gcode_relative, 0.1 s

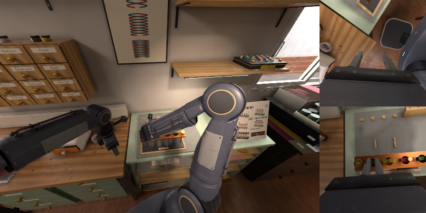R 445 -193 166, 52 -21 -83, -37 -93 0, 12. L 403 19 243, 0 0 -100, -99 -14 0, 60. Base. Camera 48 -42 738, 68 -37 -63, -48 -88 0

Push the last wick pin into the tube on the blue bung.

T1 G91 G1 X0.0 Y0.0 Z-0.8 A0.1 B0.3 C0.0 S8.7
